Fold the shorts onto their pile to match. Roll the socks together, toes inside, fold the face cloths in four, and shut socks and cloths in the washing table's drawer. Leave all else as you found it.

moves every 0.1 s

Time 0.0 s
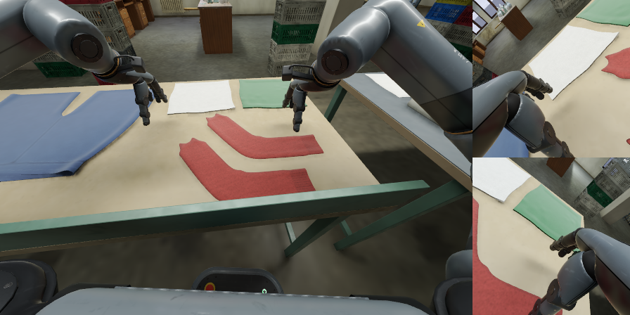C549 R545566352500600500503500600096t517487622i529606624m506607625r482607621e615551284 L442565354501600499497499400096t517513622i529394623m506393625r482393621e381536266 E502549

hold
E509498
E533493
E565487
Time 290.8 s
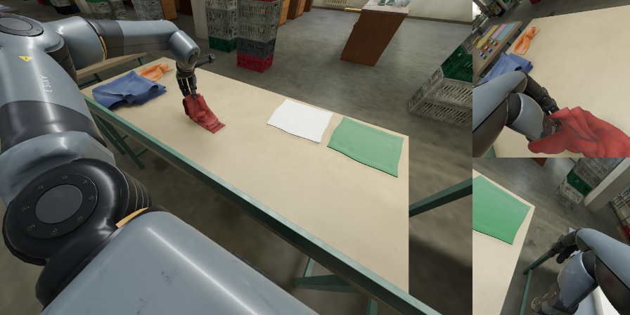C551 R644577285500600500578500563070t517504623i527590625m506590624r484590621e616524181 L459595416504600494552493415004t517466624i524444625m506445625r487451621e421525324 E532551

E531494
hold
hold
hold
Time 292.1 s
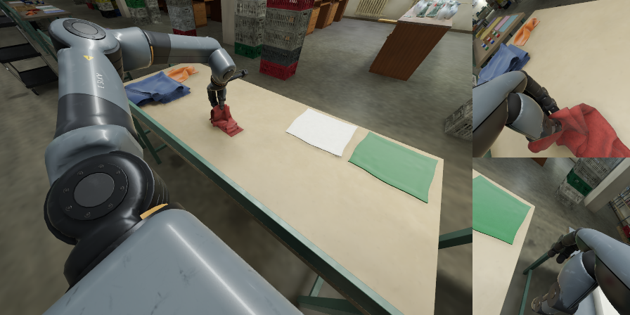C550 R649577269500600500584500554070t517504623i527590625m506590624r484590621e610524169 L484603415504600494549493413004t516466624i524444625m506445625r487451621e434527334 E538550

L501521501496497498500
L501522501495498497500
L499520503493499496500
L498518505491499494500
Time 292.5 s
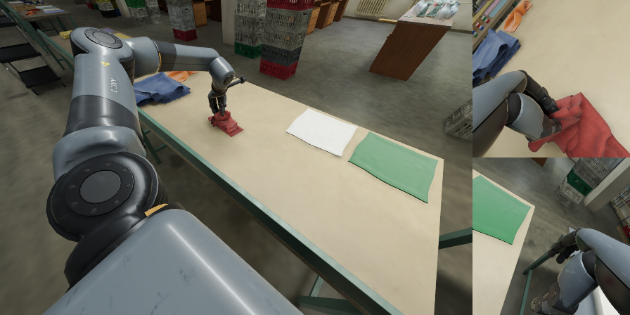C550 R649577269500600500584500554070t517504623i527590625m506590624r484590621e610524169 L485613415509598484551481416004t516466624i524444625m506445625r487451621e438530337 E538550

L496516506491499494500
L495513506491500494500
L496507504
hold
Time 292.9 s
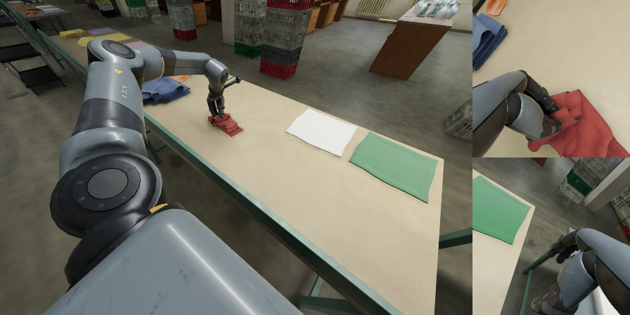C550 R649577269500600500584500554070t517504623i527590625m506590624r484590621e610524169 L483618417516595474550469419004t516466624i524444625m506445625r487451621e440535339 E538550

L500499500500500499500
hold
hold
L500498504502504502500
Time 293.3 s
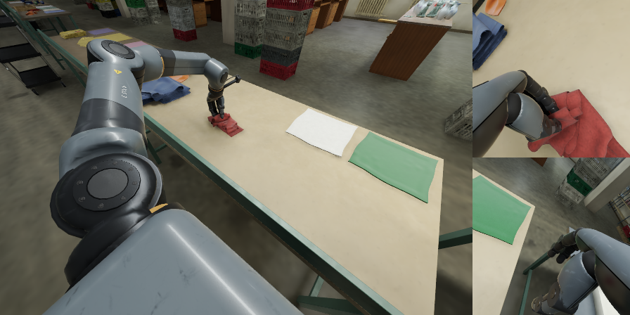C550 R649577269500600500584500554070t517504623i527590625m506590624r484590621e610524169 L483617417516595474549469419004t516466624i524444625m506445625r487451621e440535339 E538550

L501495508504508503500
L503494511505510502500
L503495512506511502500
L502497513506512503500
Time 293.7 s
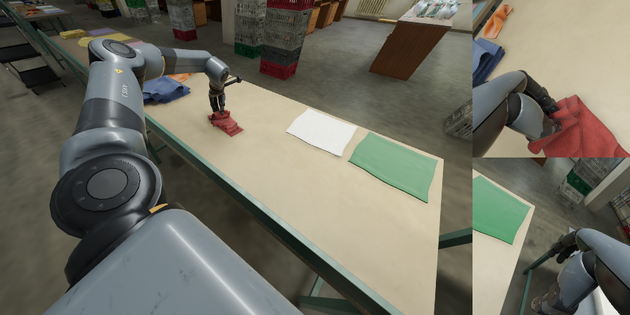C550 R649577269500600500584500554070t517504623i527590625m506590624r484590621e610524169 L484615422510597479539477411004t516466624i524444625m506445625r487451621e440535339 E538550

L501498514506512503500
L501501515506512502500
L502502516506513501500
L501504516505513501500
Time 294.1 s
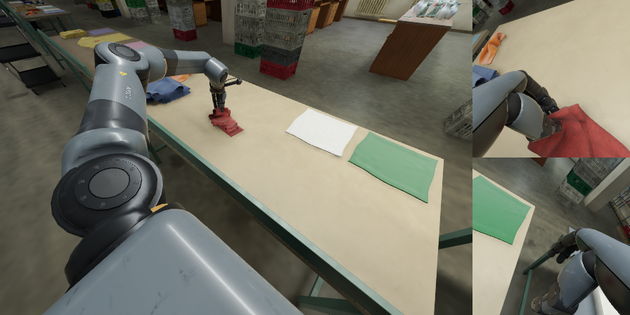C550 R649577269500600500584500554070t517504623i527590625m506590624r484590621e610524169 L485615429503599486521486403004t517466624i524444625m506445625r487451621e442536340 E538550

L500506515505512501500
L500507514505511500500
L500508513504509500500
L500505508502505500500
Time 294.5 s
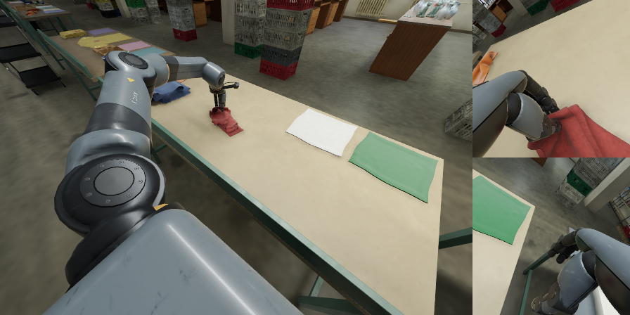C550 R649577269500600500584500554070t517504623i527590625m506590624r484590621e610524169 L484619436500600492504492400004t517466624i524444625m506445625r487451621e443541341 E538550

L500501502501502500500
hold
hold
hold
hold
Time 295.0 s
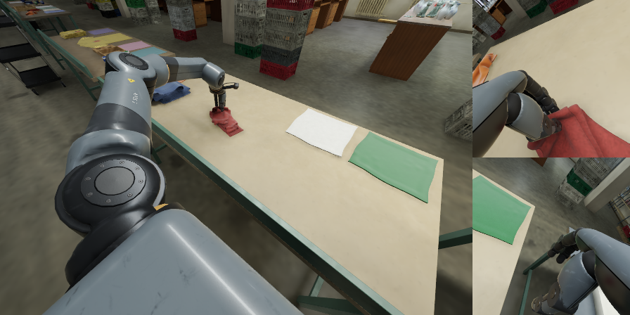C550 R649577269500600500584500554070t517504623i527590625m506590624r484590621e610524169 L484619436500600493503493400004t517466624i524444625m506445625r487451621e443541341 E538550

L500500500499500500500t500499500i500499500m500499501r500498501
L500499500498500500500t500515502i502483503m500482504r499483504
L500498500497500500500t500537500i504461501m500464503r496455503
L500498499497500500500t501542498i504455498m500453499r496452500
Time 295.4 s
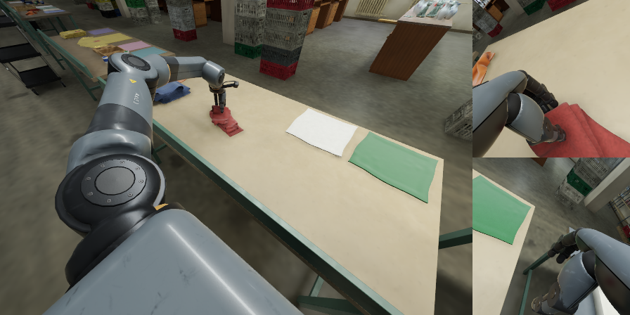C550 R649577269500600500584500554070t517504623i527590625m506590624r484590621e610524169 L484618436500599490503490401053t517488626i527418628m506420629r485422626e444541341 E538550

L500499499497500500500t500533496i503468496
L500497499497500500500i502485496m500481496
L500492499t500507498r499491497
L499487498499501500500
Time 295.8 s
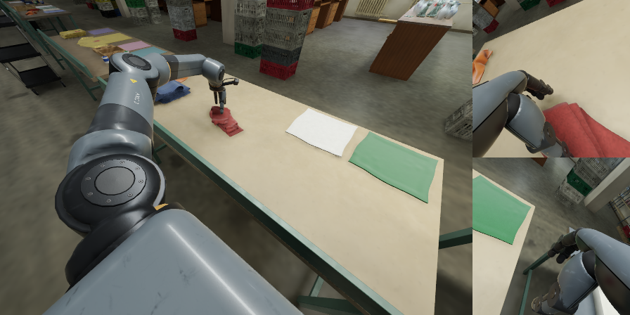C550 R649577269500600500584500554070t517504623i527590625m506590624r484590621e610524169 L484617435500599486503486401096t517512622i529397624m506393625r482398623e444541341 E538550

L499485497500502500500
L500485497500502500500e496490497
L500485498r500499500e498490498
L500485497500501500500
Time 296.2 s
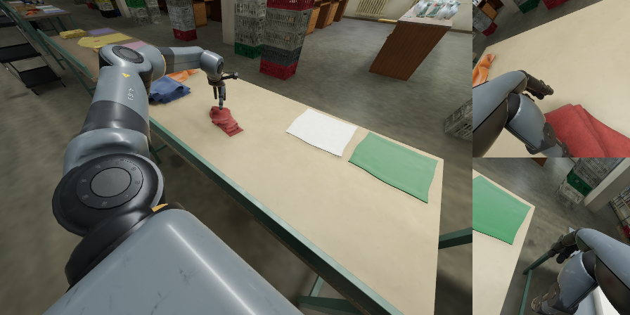C550 R649577269500600500584500554070t517504623i527590625m506590624r484590621e610524169 L484609434500599486500486401096t517513622i529398625m506393624r482393621e443538340 E538550

L500491494500502500500
L499496491
L499499490501501499500
L499499490502501499500
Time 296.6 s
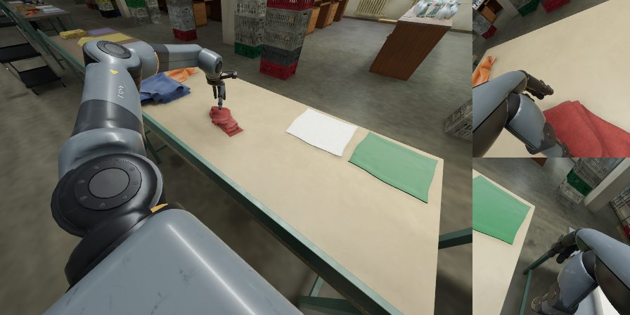C550 R649577269500600500584500554070t517504623i527590625m506590624r484590621e610524169 L484608431500599487499487401096t517513622i529398625m506393624r482393621e438535338 E538550

L499499490501501500500
L499499490501501500500
L498499490501501500500
L499499489501501500500
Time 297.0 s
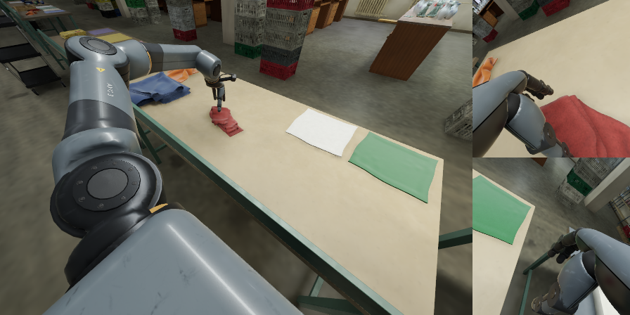C550 R649577269500600500584500554070t517504623i527590625m506590624r484590621e610524169 L483607426500599490497490401096t517513622i529398625m506393624r482393621e434533336 E538550

L499499490501501500500
L499499490500502500500
L499499490500502500500
L499499490501501500500
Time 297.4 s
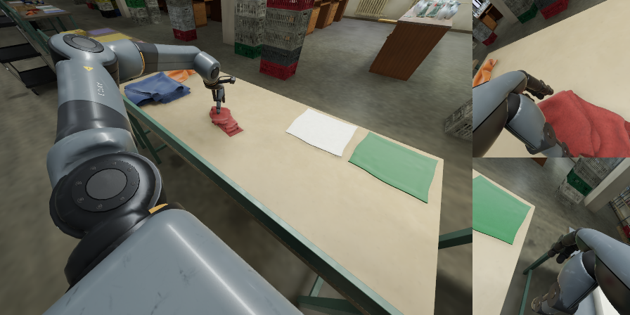C550 R649577269500600500584500554070t517504623i527590625m506590624r484590621e610524169 L483607421500600491494491401096t517513622i529398625m506393624r482393621e430531333 E538550

L499499490501501500500
L499499489501501500500
L499499490501501500500
L499499491501501500500
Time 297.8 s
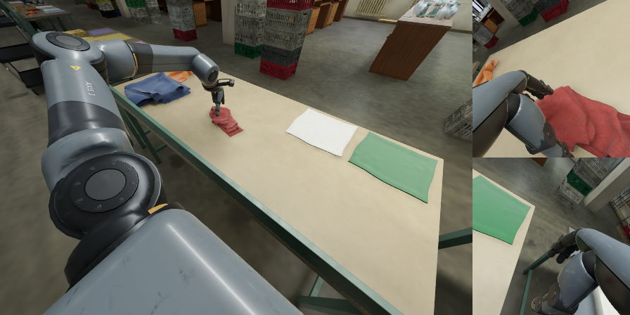C550 R649577269500600500584500554070t517504623i527590625m506590624r484590621e610524169 L483607417500600493493493400096t517513622i529398625m506393624r482393621e426530331 E538550

L499499494
hold
hold
hold
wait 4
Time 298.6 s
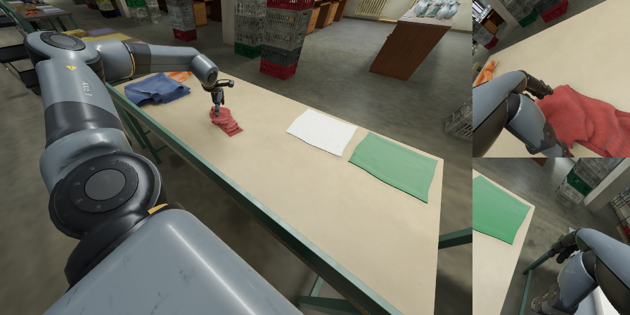C550 R649577269500600500584500554070t517504623i527590625m506590624r484590621e610524169 L482606416500600493493493400096t517513622i529398625m506393624r482393621e425530330 E538550

L500506499502499500500t500494502i500502500m500505500r500505500
L500512497504498500500i500502500
L500515497506497500500m500506500r500505500
L501514497506497499500t500495501i500497499m500500501r500503500
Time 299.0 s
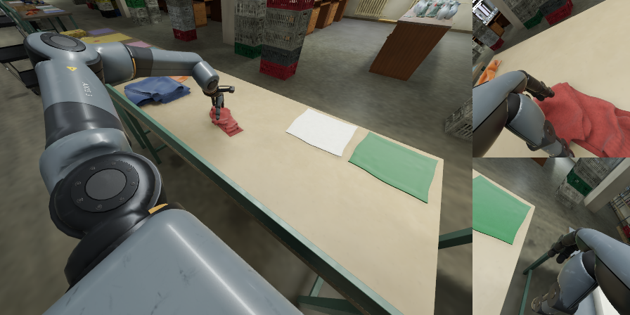C550 R649577269500600500584500554070t517504623i527590625m506590624r484590621e610524169 L482611415499600499496499400090t517507624i528404626m506398624r482398621e425530330 E538550

L501514497505497499500t500490502i500499500m500501501
L500514498505497500500t499500500i501495499m500501500
L500509499t500496501i500498500m500504500
Lt500491502i500502501m500505500
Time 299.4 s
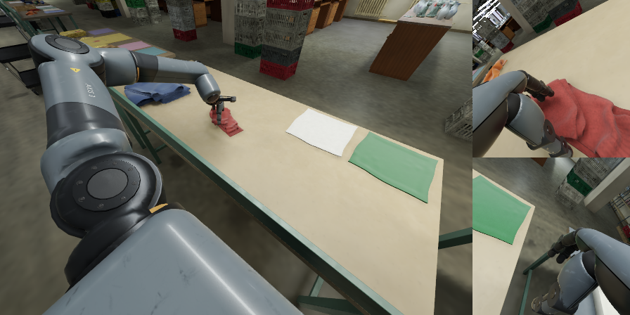C550 R649577269500600500584500554070t517504623i527590625m506590624r484590621e610524169 L483616415500600505499505400086t517503625i528402626m506399625r483400621e425531330 E538550

Lt500486502i500506501m500505500
Lt500506499i500497499m500499500
L500500499
L500505499501500500500i501491497
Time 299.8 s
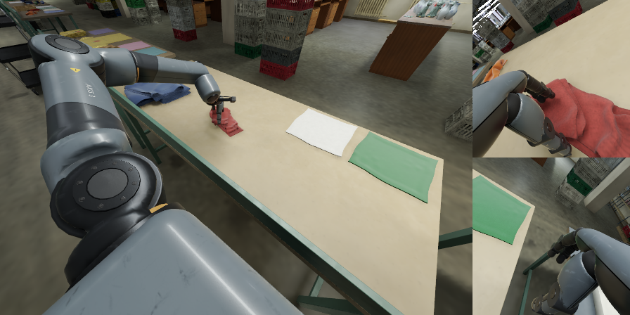C550 R649577269500600500584500554070t517504623i527590625m506590624r484590621e610524169 L482616414500600505499505400082t517501625i528405627m506401625r483400621e425531330 E538550

L500510499
L500512499t500502499
L500511499
hold
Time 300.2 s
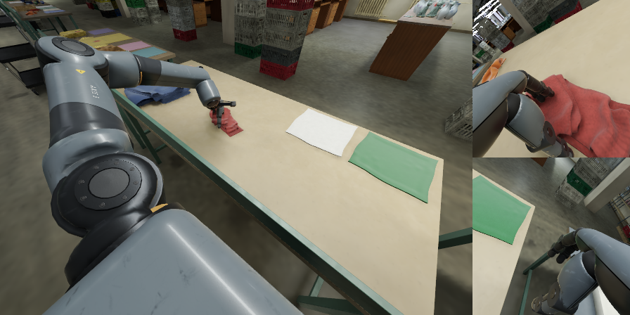C550 R649577269500600500584500554070t517504623i527590625m506590624r484590621e610524169 L482621414500600506499506400087t517506624i528403626m506400625r483400621e426532331 E538550

hold
L500500500
L500500500
Lt500498500r500501500
L500500501t500493500i500501498m500506499r501506500
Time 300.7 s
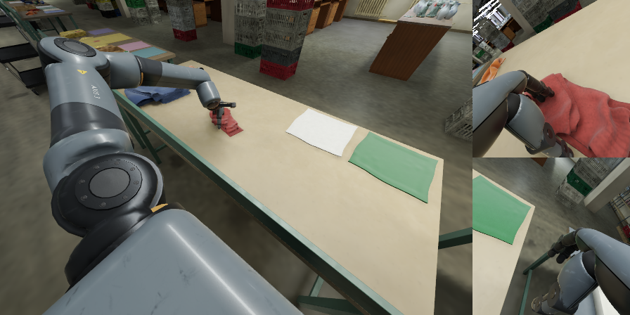C550 R649577269500600500584500554070t517504623i527590625m506590624r484590621e610524169 L482621414500600506499506400088t517506623i528403626m506400625r483400621e426532331 E538550

L500500503501500500500t500487500i499506498m500511499r501512500
L500500505t500488500m500511500r501512500
L500500505501500500500t500488500i499508499m500512500r501512500
L500500505t500488500i499511500m500512500r501512500
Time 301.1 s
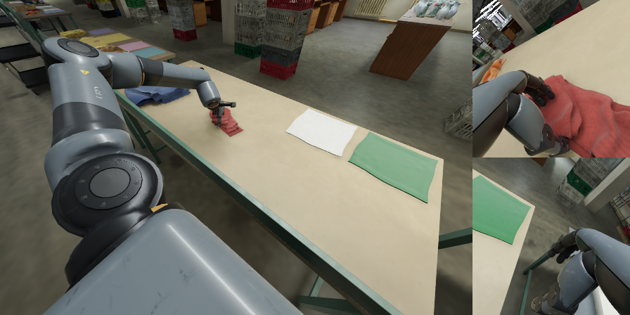C550 R649577269500600500584500554070t517504623i527590625m506590624r484590621e610524169 L482621416500600507499507400064t517492624i528410624m506413625r484413621e427533332 E538550

L500500505502500500500t500488500i499513500m500512500r501512500
L500500505t500490500i499513500m500512500r501512500
L500500504501500500500t500491500i499512500m500512500r501512500
L500500504501500500500t500491500i499512500m500512500r501512500
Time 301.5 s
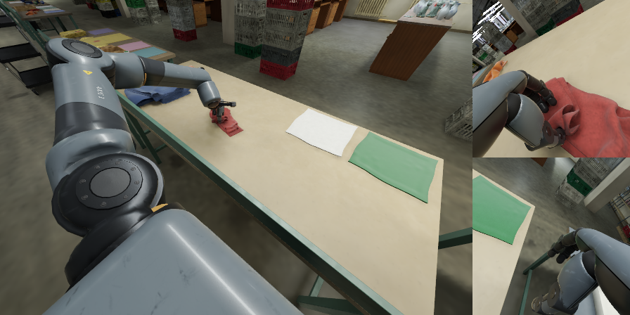C550 R649577269500600500584500554070t517504623i527590625m506590624r484590621e610524169 L482621418500600509499509400039t517480624i526424625m506426624r485427621e428533332 E538550

L500500505t500491500i499511500m500511500r500506500
L500500505t500491500m500505500r501506500
L500500505t500496500i500505500m500504500
L499499504t500496500i500503500
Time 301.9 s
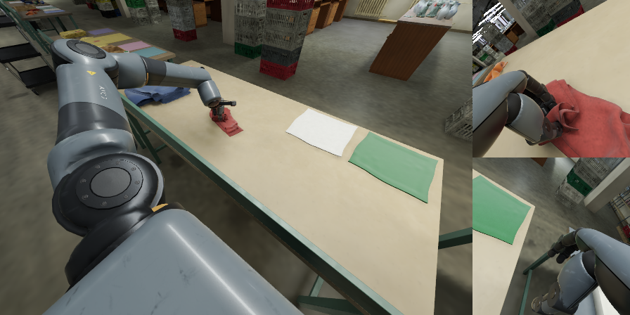C550 R649577269500600500584500554070t517504623i527590625m506590624r484590621e610524169 L483621420500600510499510400016t517470624i525437625m506438625r486437621e429534333 E538550

L499499504t501492498i500505499m500504499r501506500e504498502
L500500504499500500500t502480493i499511496m500507497r501506500
L501499505t502478491i499513495m500508497r501506500
L500500505499500500500t501489496i499506498m500504499
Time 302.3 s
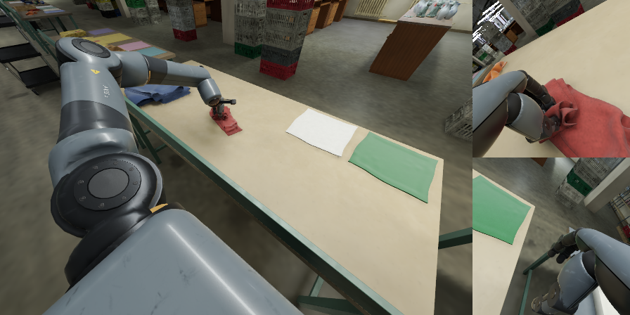C550 R649577269500600500584500554070t517504623i527590625m506590624r484590621e610524169 L482621422500600509499509400001t518461621i524443623m506443623r487444621e430533334 E538550

L500500504t500495498i500504499m500502500
L500500504499500500500t500497499i500502500m500501500
L500500504t500499500i500501500m500501500r500501500
L500499503t500501500
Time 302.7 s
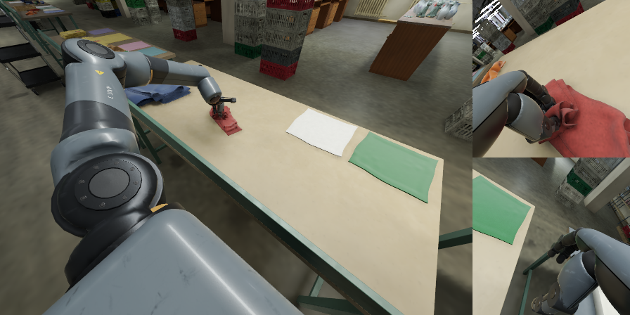C550 R649577269500600500584500554070t517504623i527590625m506590624r484590621e610524169 L482621424500600507499507400002t517462622i524442624m506443624r487445621e432534335 E538550

Lt500502501i500500501m500500501
Lt500502501
L500500500t500502501i500499500
Li500501500m500501500r500502500
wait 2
L499493502500499500500t501490497i500506498m500503499
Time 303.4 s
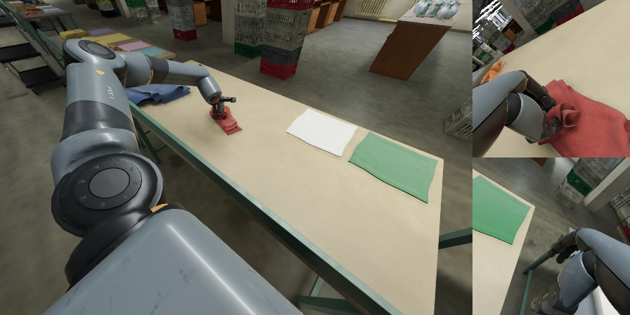C550 R649577269500600500584500554070t517504623i527590625m506590624r484590621e610524169 L483621424500600507499508400005t517465623i524443625m506443625r487448621e432534335 E538550

L499483504500498500500t502478492i499512495m500507497
L499476507501497500500t504468485i499518492m500510495
L499475510503498500500t504469484r500501500
L499473511504498500500i499518492m500510495
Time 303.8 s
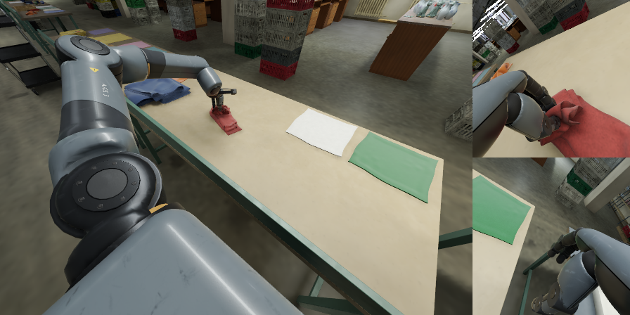C550 R649577269500600500584500554070t517504623i527590625m506590624r484590621e610524169 L482614427500600509502509400000t517461622i524444624m506444624r487448621e431532334 E538550

L498472510504498500500t504469484m500511495
L498470506504498500500i498519491r500501500
L499469502504497501500
L501469499504497501500i498520491
